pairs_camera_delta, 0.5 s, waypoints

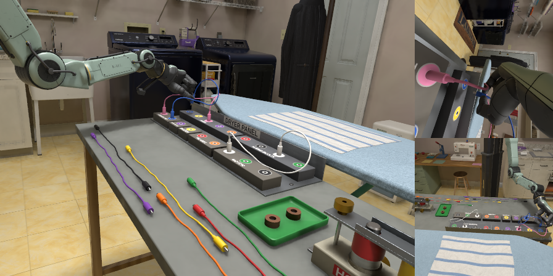R -48 -156 1241, 78 61 15, 8 -34 94, 0, tips 23 40 128, 25 65 131, 8 54 76, -14 52 67. Base. Camera 329, 6 -95 -31

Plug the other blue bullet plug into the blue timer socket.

position x=-1 y=+7 z=+2 rotation rx=+0.4 ry=-0.1 rz=+0.0 thumb thumb_x=+1 thumb_y=+9 thumb_z=-3 index index_x=+2 index_y=-9 index_z=-4 middle middle_x=+0 middle_y=+0 middle_z=-1 ring ring_x=+0 ring_y=+0 ring_z=-1
